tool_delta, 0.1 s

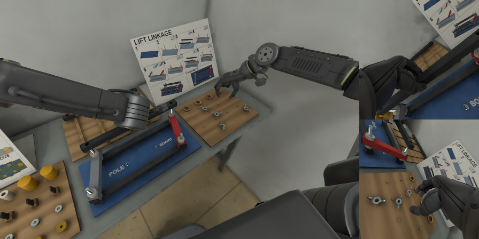R 182 419 479, 0 100 0, -94 0 35, 33, tips 13 17 105, 20 62 105, 5 62 105, -8 34 55, -18 33 50. L -155 410 330, -4 99 11, 59 11 -80, 15, tips 12 -25 104, 20 -53 105, 6 -53 105, -9 -35 47, -18 -34 43. Base. Head -20 50. Camera 540, 0 77 64, 100 0 0

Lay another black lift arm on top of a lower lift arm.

R500500500500500500499t499500500i500500500m500500500r500500500l500500499 L499501506500500500485t501484495i499508498m499508497r500500500l500500500
